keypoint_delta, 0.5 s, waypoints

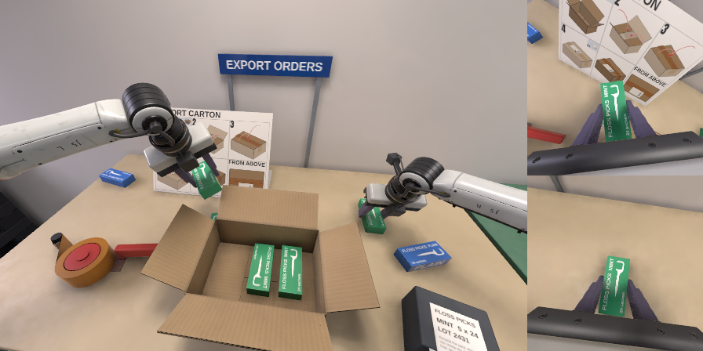R 341 500 444, 6 91 41, 99 0 -16, 51. L -158 345 438, 8 88 47, 86 -29 41, 50. Base. Head 4 38. Camera 1372, 0 61 79, 100 0 0

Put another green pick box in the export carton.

R496482498505501499496501501 L547485393501529444491492511 B500500500 E500499
